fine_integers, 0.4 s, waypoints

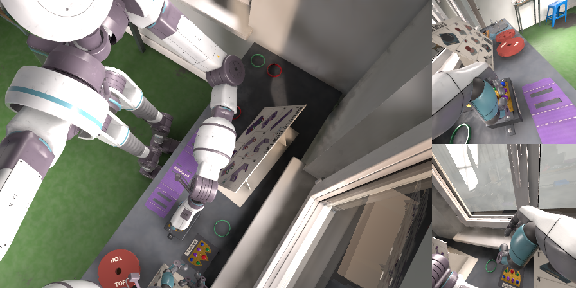R 461 -497 306, 19 68 -71, 97 -26 0, 12, tips 24 35 133, 26 81 135, 9 54 93. L 342 -345 51, -16 2 -99, 16 99 0, 0, tips 24 -42 133, 27 -69 135, 9 -55 85. Camera 513 -391 1420, -9 26 -96, 96 29 -1
46120,-49682,30572,-20151,-15440,-8366,1170,2434,3545,13292,2585,8071,13517,880,5440,9289,34173,-34479,5060,-2334,-29732,-139,0,2374,-4242,13349,2737,-6906,13466,891,-5481,8472

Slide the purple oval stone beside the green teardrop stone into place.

46139,-49695,30587,-20149,-15439,-8368,1161,2447,3564,13291,2586,8089,13560,880,5444,9303,34174,-34300,5152,-2339,-29741,-203,291,2371,-3938,13340,2689,-7257,13564,892,-5470,8459
